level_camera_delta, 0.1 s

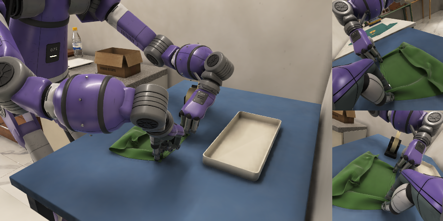R -17 381 557, -17 98 11, 56 0 83, 0, tips 15 38 125, 16 55 126, 6 43 74, -10 40 66. L 59 381 677, -18 98 10, 50 0 87, 0, tips 16 -35 125, 17 -52 126, 7 -44 75, -10 -40 66. Base. Camera 396, 0 42 91, 100 0 0

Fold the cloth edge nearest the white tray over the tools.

R498504499500500501500t500507499i501496499m500500500r500500500 L500504501500500500500t499499500i500505499m500500500r500500500 B500500500
